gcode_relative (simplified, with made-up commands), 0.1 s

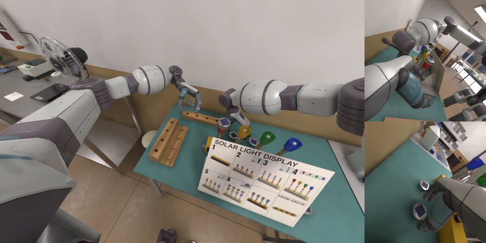R 714 -130 55, -12 4 -99, -24 -97 -1, 71, tips 21 12 153, 34 104 155, 9 105 155. L 624 164 242, -88 -19 -44, -21 98 0, 36, tips 21 -19 153, 21 -97 155, 9 -55 93. Base. Camera 158 27 692, 62 23 -75, 35 -94 0

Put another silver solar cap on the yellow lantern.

T1 G91 G1 X-1.6 Y0.5 Z-8.0 A0.0 B0.0 C0.0 S68.9
T1 M100 (thumb) -0.2 2.1 0.0
T1 M100 (index) 0.0 -2.2 0.0
T1 M100 (middle) 0.0 -3.2 0.0
T2 G91 G1 X0.0 Y0.0 Z0.0 A0.0 B0.0 C0.0 S36.6
